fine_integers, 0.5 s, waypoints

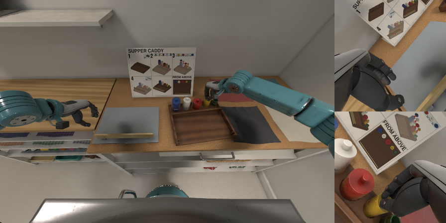R 604 -234 898, 6 -3 -100, 95 31 5, 3, tips 16 37 124, 21 51 124, 4 59 126. L 415 331 951, 0 0 -100, -98 18 0, 33, tips 15 -23 124, 21 -70 125, 4 -71 126. Base. Head 0 52. Camera 144 0 1355, 62 0 -79, 0 -100 0
60366,-23405,89752,18073,24834,135,327,1553,3698,12384,2053,5125,12434,388,5926,12596,41536,33085,95135,20146,-24080,23,3265,1505,-2271,12396,2135,-6995,12518,438,-7077,12564,0,0,0,17,9070

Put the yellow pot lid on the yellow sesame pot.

60468,-23425,90068,18067,24805,193,0,1652,4896,11984,2056,4427,12135,457,5103,12265,41528,33087,95125,20146,-24080,26,3295,1489,-2282,12395,2058,-7051,12520,440,-7159,12503,5,-1,-1,-2,9075
